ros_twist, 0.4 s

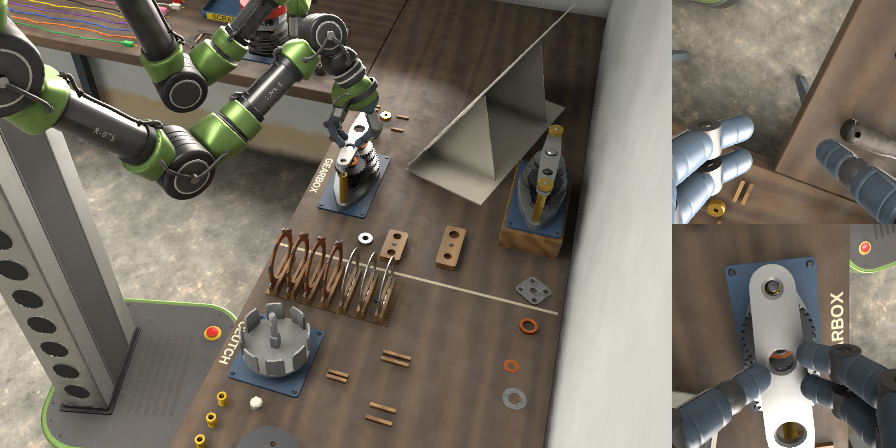R 532 141 965, -6 1 -100, -97 25 6, 16, tips 0 -17 142, 12 16 145, -12 17 145. L 388 477 976, 0 -1 -100, -9 100 -1, 39, tips 0 29 145, 12 -27 147, -12 -27 147. Base. Camera 609 -948 1863, -7 69 -72, 100 9 -1

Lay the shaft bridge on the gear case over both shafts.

right_twist: {linear: {x: 0.001, y: 0.001, z: -0.023}, angular: {x: 0.00, y: 0.00, z: 0.00}}
right_gripper: {position: 0.002}
right_thumb: {thumb_x: 0.000, thumb_y: 0.000, thumb_z: 0.000}
right_index: {index_x: 0.000, index_y: 0.000, index_z: 0.000}
right_middle: {middle_x: 0.000, middle_y: 0.000, middle_z: 0.000}
left_twist: {linear: {x: 0.000, y: 0.000, z: 0.000}, angular: {x: 0.00, y: 0.00, z: 0.00}}
left_gripper: {position: 0.039}
left_thumb: {thumb_x: 0.000, thumb_y: 0.000, thumb_z: 0.000}
left_index: {index_x: 0.000, index_y: 0.000, index_z: 0.000}
left_middle: {middle_x: 0.000, middle_y: 0.000, middle_z: 0.000}
cmd_vel: {linear: {x: 0.000, y: 0.000}, angular: {z: 0.000}}
